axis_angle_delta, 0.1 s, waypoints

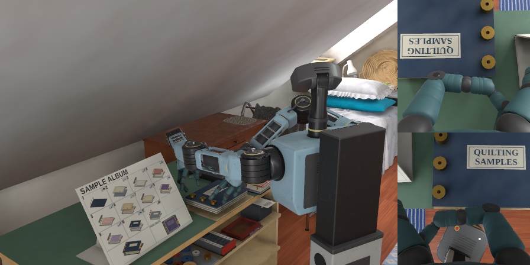R 385 164 85, 43 20 -88, 43 -90 0, 55, tips 18 -92 115, 19 -21 85, -19 38 131, -19 -38 130. L 539 233 83, -43 -18 -88, -39 92 0, 55, tips 18 92 115, 19 21 85, -19 -38 131, -19 38 131. Base. Camera -1050 974 850, 86 -42 -29, -44 -90 -3

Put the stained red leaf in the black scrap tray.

right position: -1.1 -1.3 3.0; rotation: -0.42 -0.65 0.64 0.2; gripper: 5.5; thumb: 0.0 0.0 0.0; index: 0.0 0.0 0.0; middle: 0.0 0.0 0.0; ring: 0.0 0.0 0.0
left position: -1.0 -1.1 3.0; rotation: -0.03 0.02 1.00 1.5; gripper: 5.6; thumb: 0.0 0.0 0.0; index: 0.0 0.0 0.0; middle: 0.0 0.0 0.0; ring: -0.1 0.0 0.0
base: 0.0 0.1 0.0
